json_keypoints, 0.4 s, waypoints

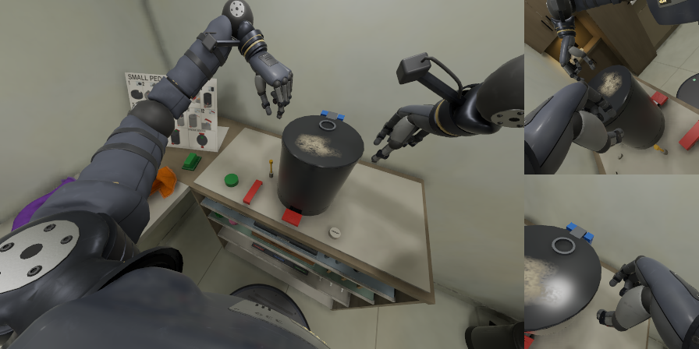R 497 -86 278, 0 22 -97, 100 -1 0, 28, tips 15 17 125, 15 77 126, 6 44 74, -10 40 66, -22 39 60. L 525 179 286, -5 -18 -98, 36 92 -19, 12, tips 15 -28 124, 16 -66 125, 6 -44 74, -10 -40 66, -22 -39 59. Base. Camera 120 32 546, 58 26 -78, 41 -91 0
{"right": {"points": [496.3, -112.7, 395.0, 472.9, -85.5, 278.0, 520.7, -86.2, 278.0], "thumb": [15.4, 17.3, 124.7], "index": [14.9, 76.5, 125.7], "middle": [6.0, 43.6, 74.2], "ring": [-9.8, 40.1, 66.2], "little": [-21.6, 39.2, 59.7]}, "left": {"points": [531.2, 200.5, 403.9, 530.4, 193.5, 283.1, 519.1, 164.4, 289.0], "thumb": [15.3, -27.9, 123.9], "index": [15.6, -65.6, 125.4], "middle": [6.2, -43.8, 74.2], "ring": [-10.0, -40.0, 65.9], "little": [-21.5, -39.3, 59.2]}, "base": [0.0, 0.0, 0.000]}

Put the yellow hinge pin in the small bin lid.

{"right": {"points": [448.0, -138.8, 364.4, 424.1, -132.8, 244.6, 468.6, -116.7, 245.9], "thumb": [15.4, 17.4, 124.9], "index": [14.8, 76.2, 125.7], "middle": [5.9, 43.7, 73.7], "ring": [-9.8, 40.9, 66.2], "little": [-21.1, 39.2, 58.9]}, "left": {"points": [566.6, 210.3, 378.9, 525.4, 195.0, 265.9, 524.8, 162.1, 275.8], "thumb": [15.4, -26.0, 123.9], "index": [15.4, -67.3, 125.5], "middle": [6.1, -43.7, 74.2], "ring": [-10.2, -40.0, 66.1], "little": [-21.5, -39.3, 58.8]}, "base": [-0.1, 0.0, 0.000]}
